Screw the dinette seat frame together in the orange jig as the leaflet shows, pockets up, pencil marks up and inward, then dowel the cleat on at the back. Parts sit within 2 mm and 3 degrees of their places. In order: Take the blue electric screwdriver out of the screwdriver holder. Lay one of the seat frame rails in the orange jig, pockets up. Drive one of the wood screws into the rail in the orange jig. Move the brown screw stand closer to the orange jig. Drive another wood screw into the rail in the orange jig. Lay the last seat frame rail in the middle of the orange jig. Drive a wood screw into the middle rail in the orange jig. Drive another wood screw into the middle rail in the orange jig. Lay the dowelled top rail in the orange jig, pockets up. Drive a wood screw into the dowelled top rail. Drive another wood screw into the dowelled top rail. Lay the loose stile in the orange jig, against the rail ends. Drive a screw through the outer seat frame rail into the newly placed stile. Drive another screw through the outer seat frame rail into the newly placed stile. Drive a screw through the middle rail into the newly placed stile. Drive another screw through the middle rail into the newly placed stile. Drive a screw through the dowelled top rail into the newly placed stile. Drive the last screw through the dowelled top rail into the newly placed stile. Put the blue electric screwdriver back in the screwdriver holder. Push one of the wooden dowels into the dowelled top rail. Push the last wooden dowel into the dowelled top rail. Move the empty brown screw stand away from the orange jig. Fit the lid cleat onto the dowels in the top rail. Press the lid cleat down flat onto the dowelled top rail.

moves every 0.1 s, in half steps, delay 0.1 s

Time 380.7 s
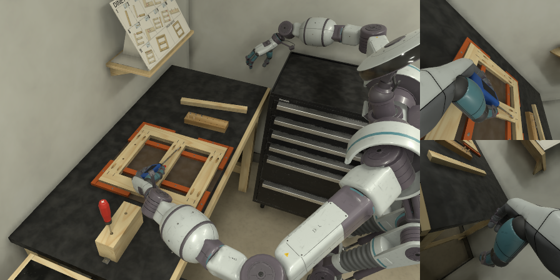C542 R575772714485597521405492469065t521515653i530600655m506600655e696696650 L454769501533525591589460479035t520470653i529414655m507414653e543731367

hold
L505508507
L507516514
L510520522
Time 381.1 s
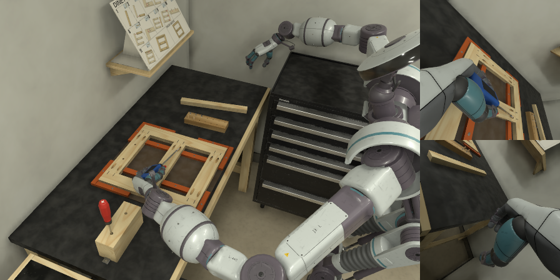C542 R575772714485597521405492469065t521515653i530600655m506600655e696696650 L454770502533525591589460479035t520470653i529414655m507414653e543731368

L510512526
L514510533
L516508539
L515508537
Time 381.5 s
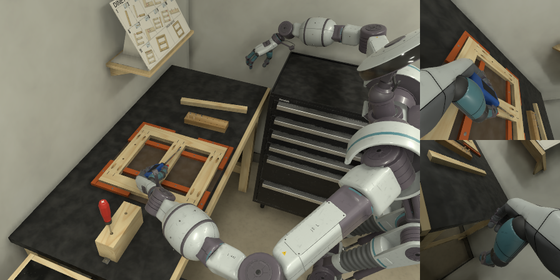C542 R575772714485597521405492469065t521515653i530600655m506600655e696696650 L457774509533525591589460479035t520470653i529414655m507414653e541733371

L512506528
L514508527
L514506527
L514506527
